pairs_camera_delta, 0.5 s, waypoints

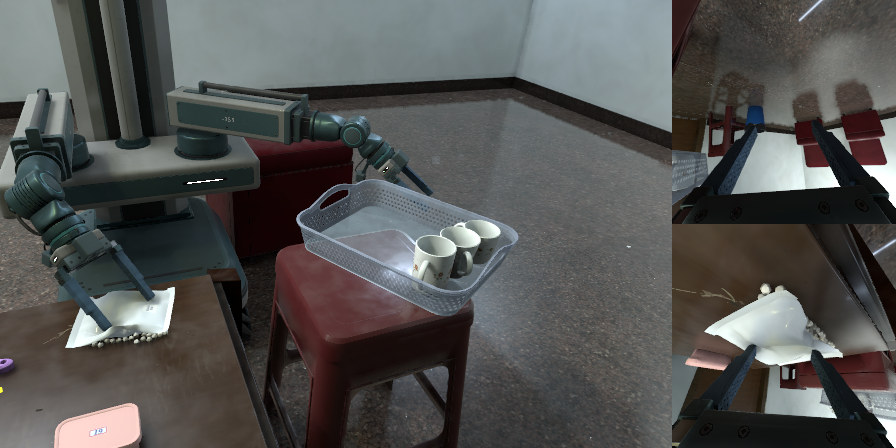R -352 141 827, 61 79 5, 47 -42 78, 80. L 222 -62 1211, 73 66 14, 26 -47 84, 80. Camera 584, 6 -87 -50

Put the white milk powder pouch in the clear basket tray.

R: position x=-1 y=+5 z=+3 | L: position x=+0 y=+5 z=+2
